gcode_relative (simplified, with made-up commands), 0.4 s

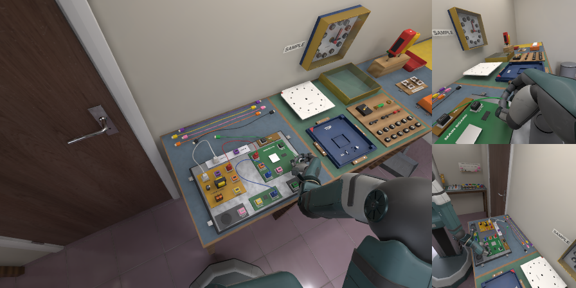R 338 534 41, -15 78 -61, 97 25 8, 0, tips 18 39 107, 19 51 108, 6 43 74. Base. Head 77 58. Camera -45 239 743, 12 51 -85, 98 -22 0

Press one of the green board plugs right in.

G91 G1 X-0.1 Y0.1 Z-12.6
M100 (thumb) 2.9 15.9 -10.7
M100 (index) 4.2 -14.7 -11.6
M100 (middle) 0.9 -0.2 -4.6
